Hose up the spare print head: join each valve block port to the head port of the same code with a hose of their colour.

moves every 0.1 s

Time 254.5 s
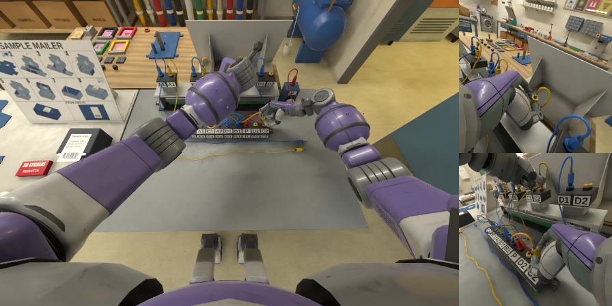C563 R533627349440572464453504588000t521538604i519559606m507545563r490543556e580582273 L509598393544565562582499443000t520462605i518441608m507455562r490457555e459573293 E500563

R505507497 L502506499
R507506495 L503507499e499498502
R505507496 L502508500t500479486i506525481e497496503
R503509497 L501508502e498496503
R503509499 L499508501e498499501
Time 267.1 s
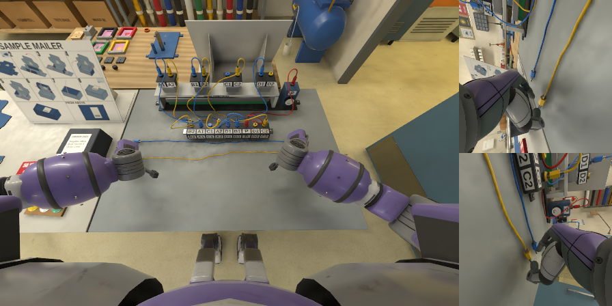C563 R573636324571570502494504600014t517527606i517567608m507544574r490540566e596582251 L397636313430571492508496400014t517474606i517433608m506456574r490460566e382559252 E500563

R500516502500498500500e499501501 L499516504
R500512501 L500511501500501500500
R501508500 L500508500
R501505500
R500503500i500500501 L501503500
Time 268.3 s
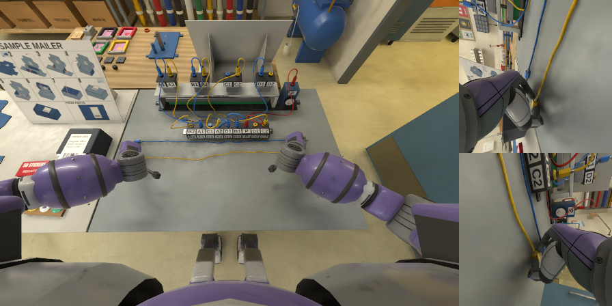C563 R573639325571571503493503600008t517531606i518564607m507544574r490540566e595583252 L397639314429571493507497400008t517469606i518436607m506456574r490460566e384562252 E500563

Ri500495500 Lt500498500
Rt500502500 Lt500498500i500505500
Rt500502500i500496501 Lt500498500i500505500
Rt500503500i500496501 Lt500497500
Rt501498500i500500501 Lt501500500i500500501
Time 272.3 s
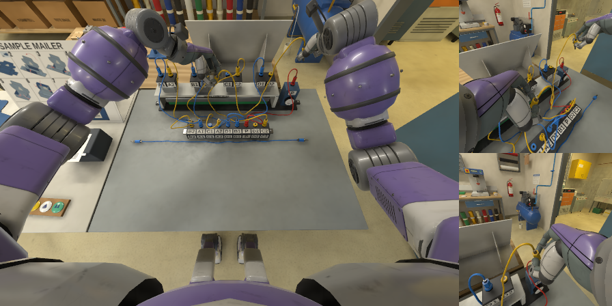C563 R559576381470584545572489569002t517535606i518559607m507545562r489543555e578577280 L492587358546585473460492409002t518466606i518442608m506455563r490457555e415562291 E500563

R491509512505505509500 L556526498499502489500
R490513514505506510500 L554532498498502489500t501492496
R489515516505506510500 L551537499498502489500t501491496i501508496
R489517518505505509500 L543542500499502490500t502490495i502509495
R489518517505504508500 L535543501499502492500t501488494i502510494
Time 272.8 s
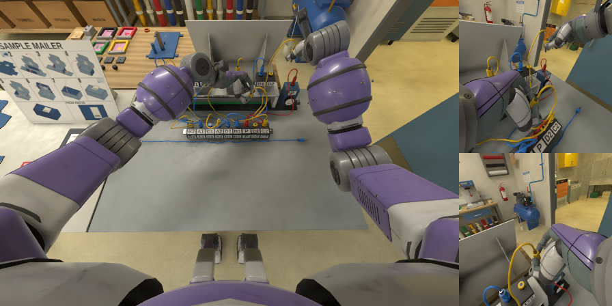C563 R553583389461573556579496561002t517535606i518559607m507545562r489543555e570581281 L521604357560573467455497411002t518466606i518442608m506455563r490457555e435573291 E500563

R490517515504503506500t501506497i501494497 L525539501499501494500t501487493i502511493
R493514512502503504500t501505497i501495497 L517531501500501495500
R496507507501502502500 L508517501
L502506501
Ri501495498 Lt501489494i502510494
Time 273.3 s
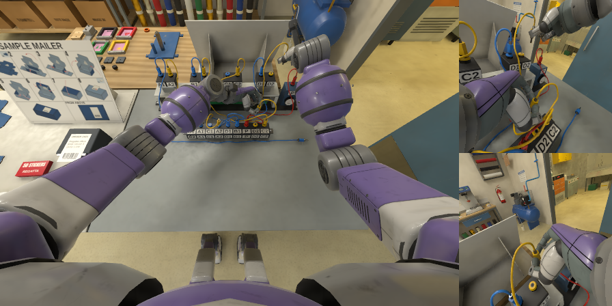C563 R550588395458568560582500557002t518534606i518559607m507545562r489543555e564582282 L529617357565568465453500412002t518465606i518441608m506455563r490457555e447577290 E500563

Lt501493497i502507497
L500500500t501494497i501506497
hold
hold
hold
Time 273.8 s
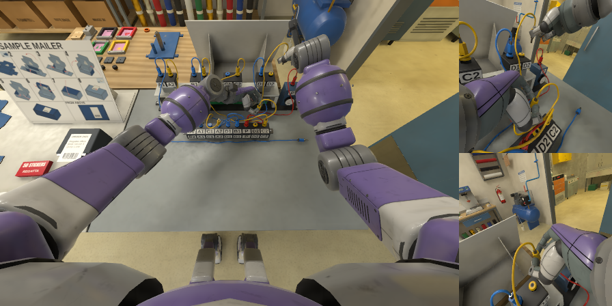C563 R550588395458568560582500557002t518534606i519559607m507545562r489543555e565582282 L529617357565568466453500412002t518466606i518442608m506455563r490457555e447577290 E500563

R489505498 L498503490498500498500
R479510495501499500500 L496507480497499496500
R477512495e492507495 L495510479497499496500e485513486
R483512496 L496511484498500497500
R490511498 L499511490
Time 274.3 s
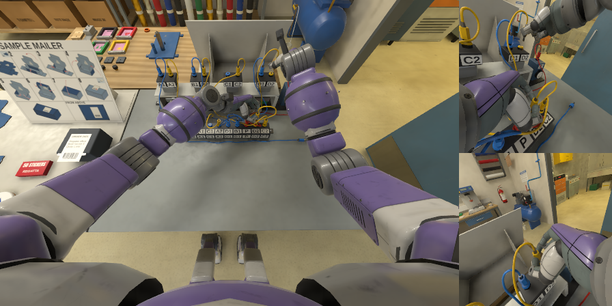C563 R542592393458568560582499558002t518534606i519559607m507545562r489544555e561584280 L528619350568564464454499411002t518466606i518441608m506455563r490457555e442582285 E500563

R496509499 L500510495499500499500
R499508500 L500509498
R500508500 L500508500
hold
Lt500492496i502507496
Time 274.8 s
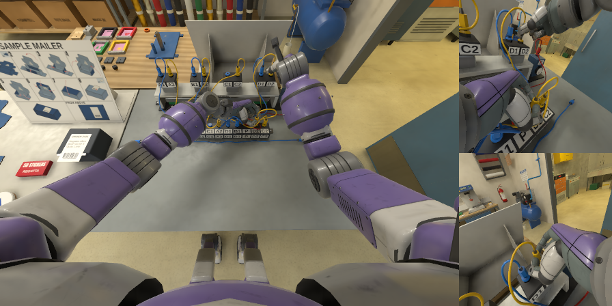C563 R540597393458568560581499558002t518534606i519559607m507545562r489544555e560586279 L528624348569563463454498411002t519466606i518442607m506455563r490457555e442583284 E500563

Lt500491495i502509496
Lt500489494i502510495
Rt500505498 Lt500488494i501511495
Rt500506498i501493497 Lt500487493i501512494
Rt500508497i501492496
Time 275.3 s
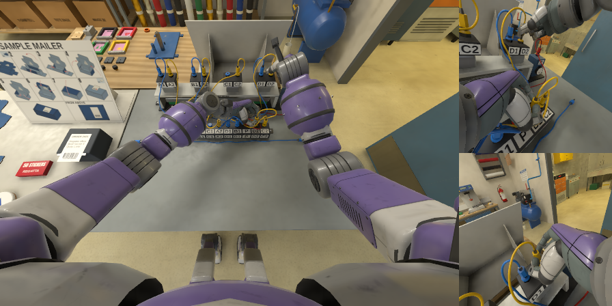C563 R540597393458568560581499558002t518534606i519559607m507545562r489544555e560586279 L528624348568563463454498411002t519466607i518442608m506455563r490457555e442583284 E500563

Rt500509496i501491495
R500501500t501511495i502490494
Rt501512494i502489494
hold
L499499500
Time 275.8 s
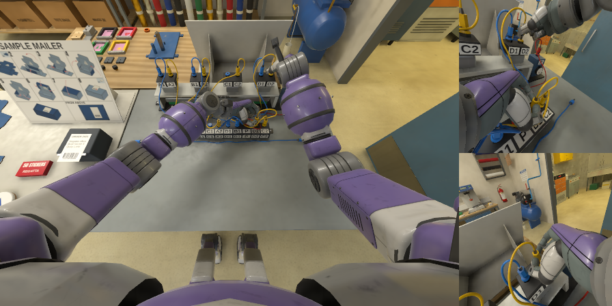C563 R540597393458568560581499558002t518534606i518558607m507545562r489544555e560586279 L528624348569563463454498411002t519466607i518442608m506455563r490457555e442583284 E500563

L499495500
hold
L499499500t500490495i502509495
L499504500t499494497i501506497
L499507500
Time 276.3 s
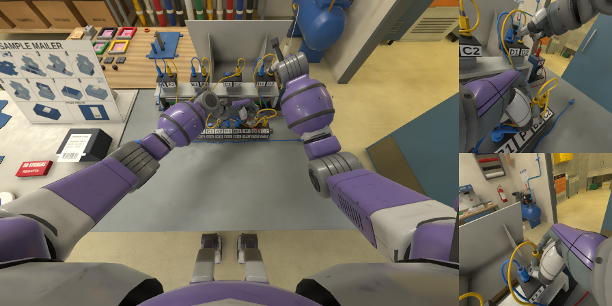C563 R540597393458568560581499558002t518534606i518558607m507545562r489544555e560586279 L527623348569563463454499411002t518466607i518442608m506455563r490457555e442583284 E500563

hold
Rt500510495i502490494 Lt500493497
Rt500506497i501494496 Lt500491496i501507496
Rt500508497i502492496 Lt500490495i502509496
Rt500509496i502491495 Lt500489494i502510495
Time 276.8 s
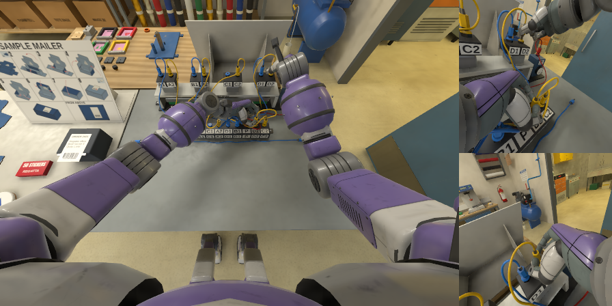C563 R540597393458568560581499558002t518534606i518559607m507545562r489544555e560586279 L527624348569563463454499411002t519466607i518442608m506455563r490457555e442583284 E500563

Rt500510495i502490495 Lt500488493i502511494
Rt501512494i502489494 L500503500t500486493i502512494
Rt500510495i501490495
Rt500509496i501491495
Rt500505498i500495497 Li501512493
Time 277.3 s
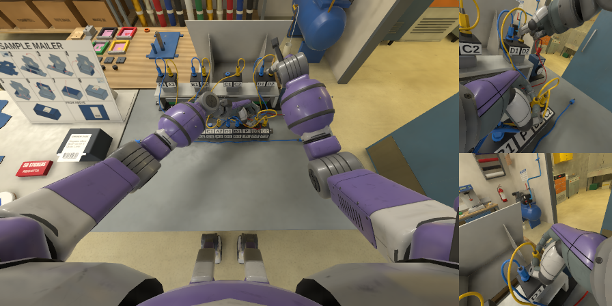C563 R540597393458568560581499558002t517534606i519558607m507545562r489544555e560586279 L527624348569563463454499411002t519466607i520442608m506455563r490457555e442583284 E500563

Rt501507497i501494496
Rt501508496i501493495
Rt500505498i500495497
Rt500506497i501494497
L499501499
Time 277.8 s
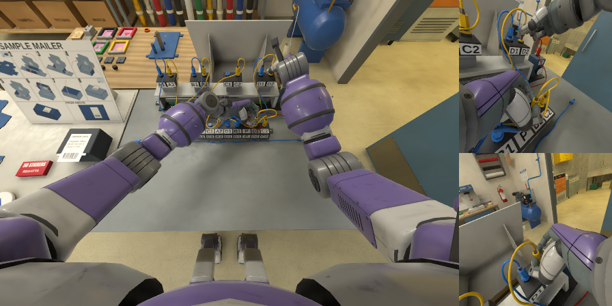C563 R540597393458568560581499558002t518534606i518559607m507545562r489544555e560586279 L527624348569563463454499411002t519466607i518442608m506455563r490457555e442583284 E500563

Rt500507497i501493497 L500497499
Rt500508496i501492496 L500495499
Rt501510495i502491495 L501497499t501488493i502511494
Rt501511494i502490494 L501502499t500492496i501507496
Rt500507497i501493496 L501507499t500493497i501506497
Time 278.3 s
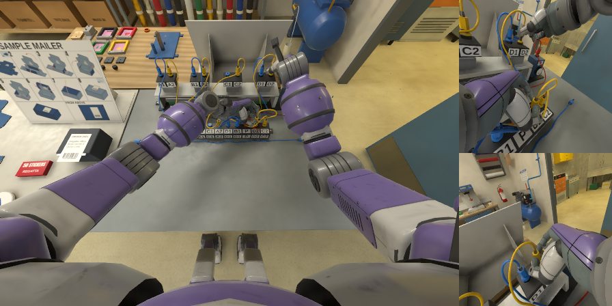C563 R540597393458568560581499558002t518535606i518559607m507545562r489544555e560586279 L527623348568563463454499411002t518466607i518442608m506455563r490457555e442583283 E500563

Rt500505498i501495497 L501507500
hold
Lt500492496i502507497
Lt500490495i502508496
Lt500489494i502509495
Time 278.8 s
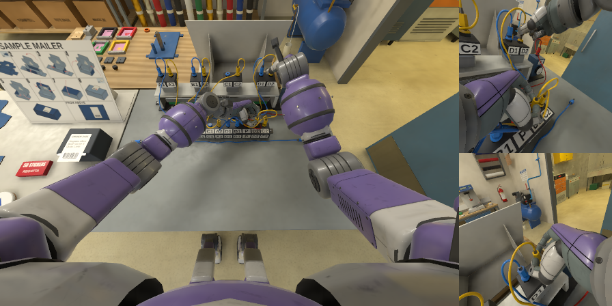C563 R540597393458568560581499558002t518534606i519559607m507545562r489544555e560586279 L528624348569563463454499411002t519466607i519442608m506455563r490457555e443583284 E500563

Lt500488493i501510494
Lt500487493i501512494
Lt500486492i501512493
hold
hold
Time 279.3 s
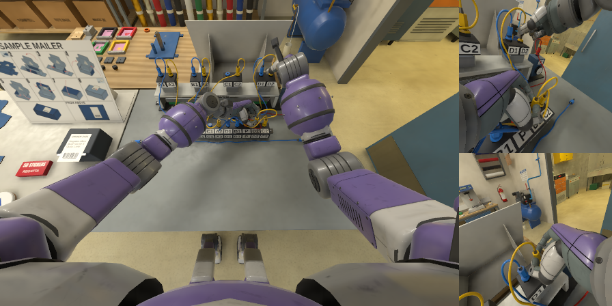C563 R540597393458568560581499558002t518534606i519559607m507545562r489544555e560586279 L528624348569563463454499411002t519466607i518442608m506455563r490457555e442583284 E500563

L499501499
L499496500
Rt500506497i501494497 L499495501
Rt500507497i501493497 L499497503t500490495i502509495
Rt500506497i501494497 L499502502t499493497i501506497
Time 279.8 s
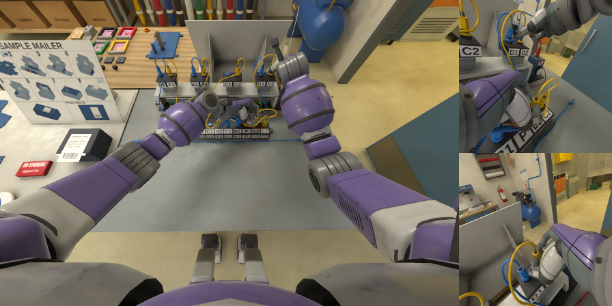C563 R540597393458568560581499558002t518534606i519559607m507545562r489544555e560586279 L527623348568563463454498411002t519466607i519442608m506455563r490457555e442583284 E500563

Rt500505498i501495498 L500506501
L500507500
hold
L499504500t500492496i501507496
Lt500490495i502508496
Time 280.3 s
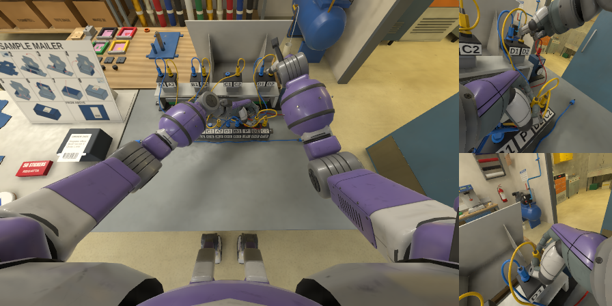C563 R540597393458568560581499558002t517534606i519559607m507545562r489544555e560586279 L527624349569563463454499411002t519466607i518442608m506455563r490457555e443583284 E500563

Lt500489494i502510495
Lt500488494
Lt500487493i502512493
Lt500486493
hold
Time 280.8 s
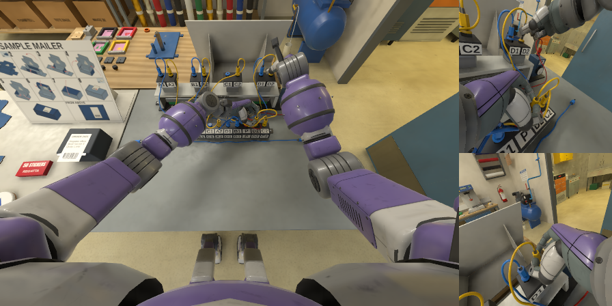C563 R540597393458568560581499558002t517535606i519559607m507545562r489544555e560586279 L527624349569563463454499411002t519466607i520442608m506455563r490457555e443583284 E500563

Rt500506498i501494497
L500500499
Rt500505498 L500497499
Rt500506497 L500496499
Rt501507496i501493496 L499497498t500490495i500509495
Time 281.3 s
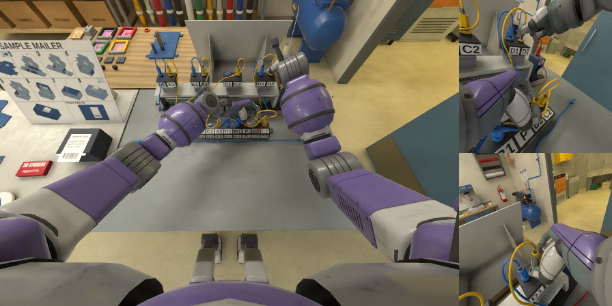C563 R540597393458568560581499558002t518535606i519559607m507545562r489544555e560586279 L527623348568563463454498411001t518465607i520442608m506455563r490457555e442583284 E500563

Rt500505498i500495498 L499501498t500494497i499506497
Ri500495497 L500505499
L500505499
Lt500493496i501507496
Lt500491496i501508496
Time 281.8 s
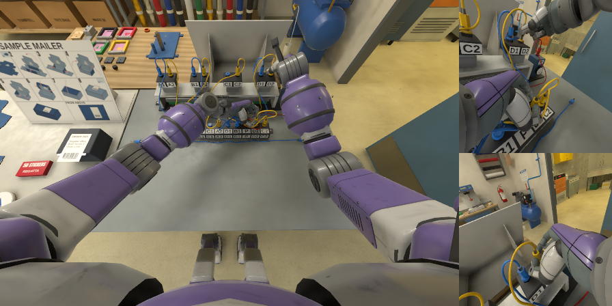C563 R540597393458568560581499558002t517534606i518559607m507545562r489544555e560586279 L527624348569563463454499411002t518466607i518442608m506455563r490457555e442584283 E500563

Lt500490495i502509495
Rt500506497i501494497 Lt500489494i502510494
Rt500507497i501493497 Lt501487494i503511494
Rt501509496i502492496 Lt501486493i503513493
Rt501510495i502491495
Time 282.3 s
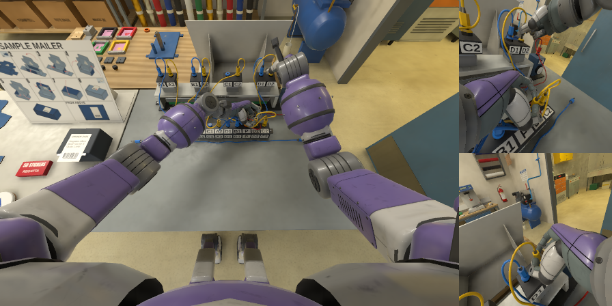C563 R540597393458568560581499558002t518535606i519559607m507545562r489544555e560586279 L527624348568563463454499411000t517464606i526443608m506455563r490457555e442584283 E500563

Rt501511494i502489494 L501502500
Rt501512494 Li493509494
Rt500509496i501492496
Rt500507497i501493497
Rt500505497i501495497 Lt503489494i500514492
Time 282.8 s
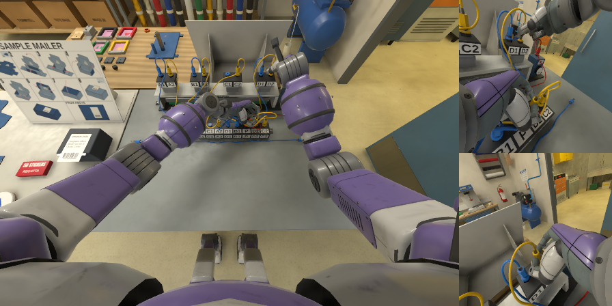C563 R540597393458568560581499558002t518535607i518559607m507545562r489544555e560586279 L527624348569563463454499411001t516464606i519440609m506455563r490457555e442584283 E500563

hold
Rt500507497i501493497
Rt500505498i501495498 L498502500
Rt500506497i501494497 L498499500
Rt500508496i501492496 L499499500
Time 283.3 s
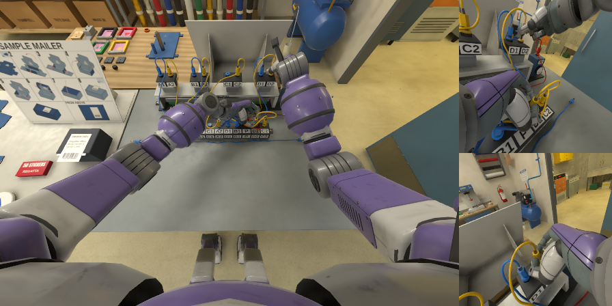C563 R540597393458568560581499558002t518534606i518559607m507545562r489544555e560586279 L527624348569563463454499411001t516464606i519441609m506455563r490457555e442584283 E500563

Rt501509496 L501499500i501513492
Rt501511495i502490495 L502502500t502492496i501509495
Rt501510495 L501505500t502494497i502507496
Rt500506497i501494497 L500506500i502508496
Rt500505498i501495497 Lt500492496i501509495
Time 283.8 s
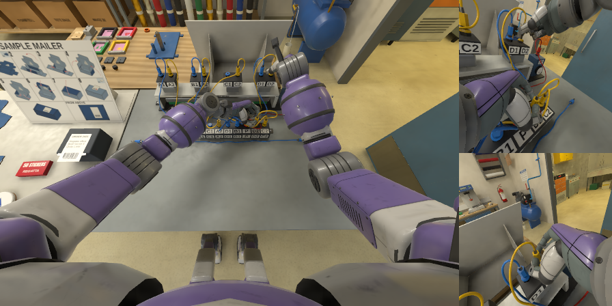C563 R540597393458568560581499558002t517534606i518559607m507545562r489544555e560586279 L528624348569563463454499411002t519465606i519441608m506455563r490457555e443584283 E500563

Lt500490496i501510495
Lt500489495i501511494
Lt500488494i502512493
Ri501494497 Lt501487493i503513492
Rt500507497i501493497 Li503513493
Rt500508496i501492496
